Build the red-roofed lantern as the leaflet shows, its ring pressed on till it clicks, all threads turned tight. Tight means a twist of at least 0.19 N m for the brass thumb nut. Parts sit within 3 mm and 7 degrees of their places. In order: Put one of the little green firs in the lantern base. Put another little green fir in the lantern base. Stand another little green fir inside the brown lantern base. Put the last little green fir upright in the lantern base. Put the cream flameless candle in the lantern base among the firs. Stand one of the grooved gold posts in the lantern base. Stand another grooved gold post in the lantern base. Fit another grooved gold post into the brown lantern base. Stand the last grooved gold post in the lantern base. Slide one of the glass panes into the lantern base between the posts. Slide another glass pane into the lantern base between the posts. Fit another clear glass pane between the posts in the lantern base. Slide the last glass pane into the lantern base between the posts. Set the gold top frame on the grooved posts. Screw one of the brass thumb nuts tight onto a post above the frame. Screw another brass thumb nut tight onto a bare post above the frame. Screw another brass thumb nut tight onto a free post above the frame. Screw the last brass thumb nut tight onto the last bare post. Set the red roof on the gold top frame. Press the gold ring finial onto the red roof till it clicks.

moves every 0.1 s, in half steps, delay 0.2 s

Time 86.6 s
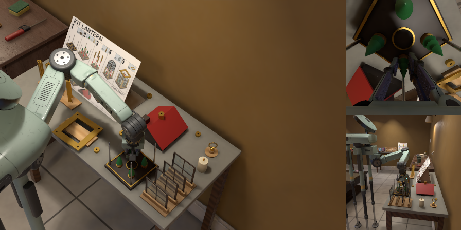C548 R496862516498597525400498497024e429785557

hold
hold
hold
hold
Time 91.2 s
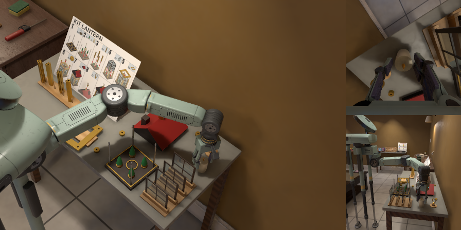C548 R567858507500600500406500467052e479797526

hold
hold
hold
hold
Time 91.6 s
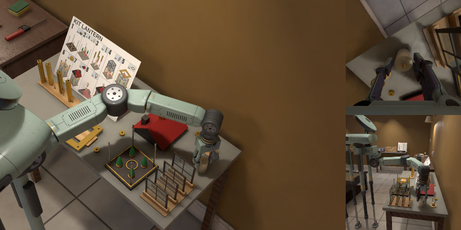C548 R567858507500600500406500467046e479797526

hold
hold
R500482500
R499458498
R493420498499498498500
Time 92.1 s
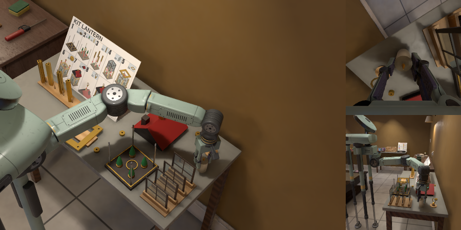C548 R567858507500600500406500467038e479797526

R487394499
R483376500500496500500
R481370501
R478372500498496501500
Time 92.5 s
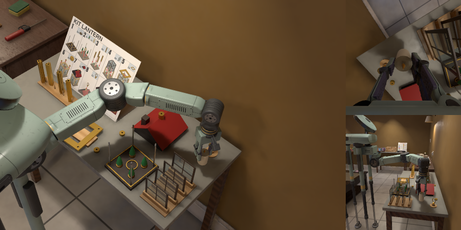C548 R566841507501600500406501466038e477790526

R474376499498494501500
R454392498501490502500
R435412497501488502500
R407440497500482500500
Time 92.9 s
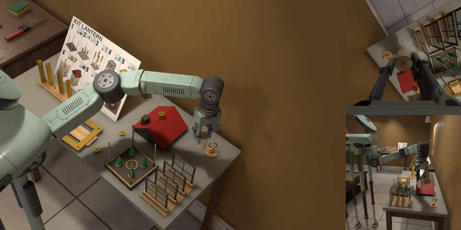C548 R561815506501600499407500463038e474777523

R387464496500478500500
R374486497501476502500
R369498495499476503500e402494568
R367506494499474503500e402512568
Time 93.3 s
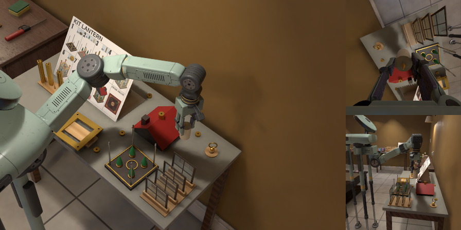C548 R541804506501600501413501451038e460768532

R372510496499476503500e405514558
R385530497499478503500e407510547
R400554496497480503500
R424586497497486503500
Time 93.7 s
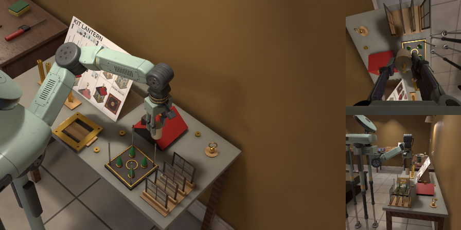C548 R515805505501600501422502437038e440767545

R447608497499490503500
R467622498498494501500
R476624499498496501500
R480612499498496501500
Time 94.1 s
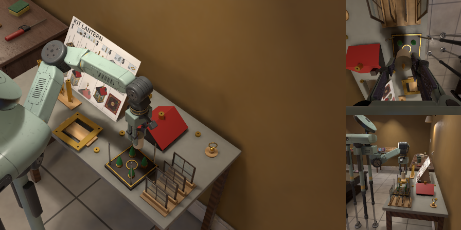C548 R500823504500600501429501430038e426773553

R482596498
R489568498500498500500
R494542500
R498518501
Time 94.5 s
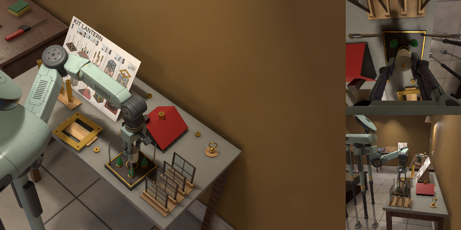C548 R496845504500600500431500428038e423782557

hold
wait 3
R500500500
hold
hold
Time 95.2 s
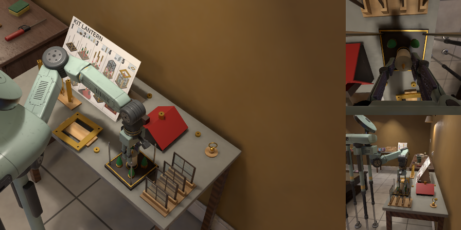C548 R496849504500600500431500428038e423784558

R500514500501500502500
R500526500
R500528500
R500520500
R500510500
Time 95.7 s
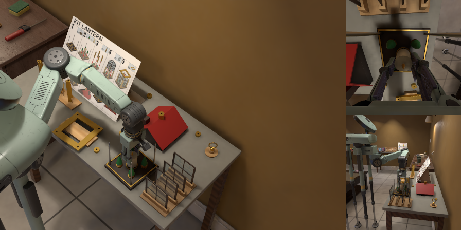C548 R496852504499600500431500428038e424785558

hold
hold
R500500500500500500512
hold
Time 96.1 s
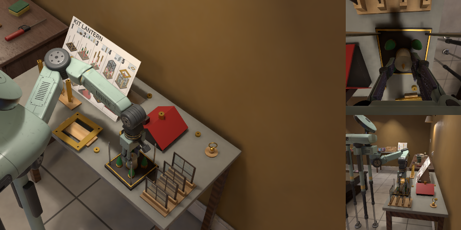C548 R496854504499600500431500428038e424787558

hold
hold
hold
hold
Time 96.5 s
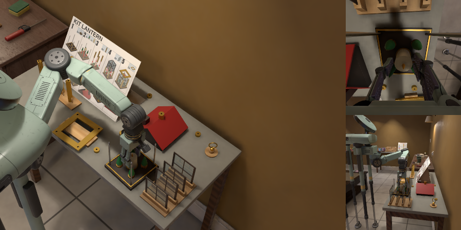C548 R496854504499600500431500428050e424787558

R500480500
R498458501
R493426505500498500500
R488406513501496502492
R476392526501494502500
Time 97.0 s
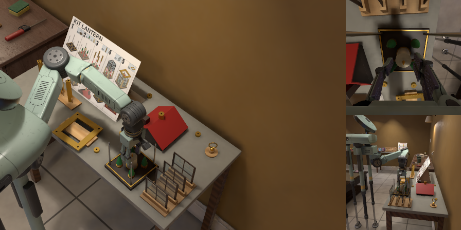C548 R496849504499600500431500428050e424785558

R463390542500492500500
R448398559500490500500
R436416572500488500500
R423442583501486502500
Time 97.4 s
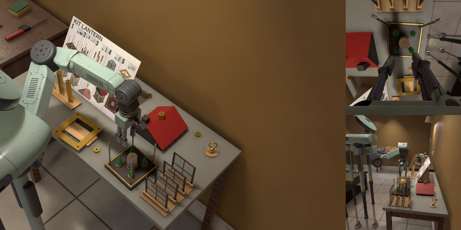C548 R490827511500600500434500425042e415776556

R414464593501484502500
R410484599501482502500
R410496599501482502500
R407502603501482502500e387510469
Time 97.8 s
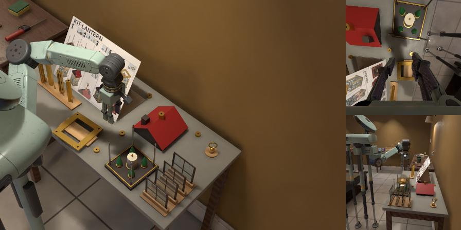C548 R474816528500600500442500418042e394775555

R410502599500484500500e399504462
R410500599501482502500e406488451
R408500600501482502500e417490451
R410500599501482502500e433500459
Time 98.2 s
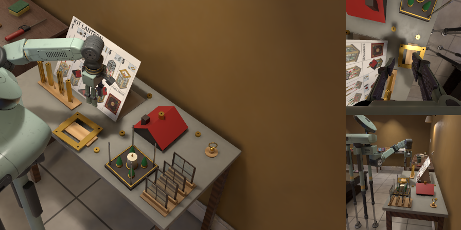C548 R456815549500600500453500412042e372779550

R408502600502482499500
R412502598502484499500e454496464
R412500598501484502500e465482464
R410500599501482502500e475490475
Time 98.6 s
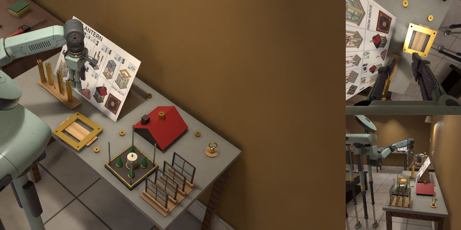C548 R437816569500600500464500407042e357780542

R412502598503482501500
R410506599503482501500
R411512597501484502500
R416528593501484502500
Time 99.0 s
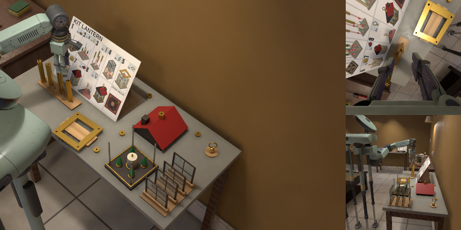C548 R419816590500600500476500403042e350779537

R422544588503484501500
R439552571503488501500
R456552551503492501500
R477546530503496501500
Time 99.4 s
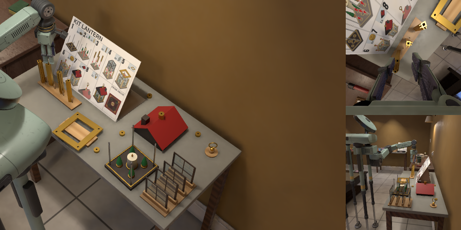C548 R402822608500600500487500401042e350783538

R492538514
hold
R502508499500498500500
hold
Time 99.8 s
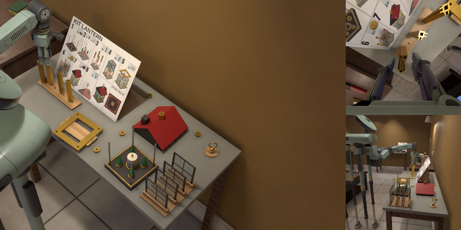C548 R397830613499600500490500401042e349788539

R500500500500500500500
hold
R500500500
hold
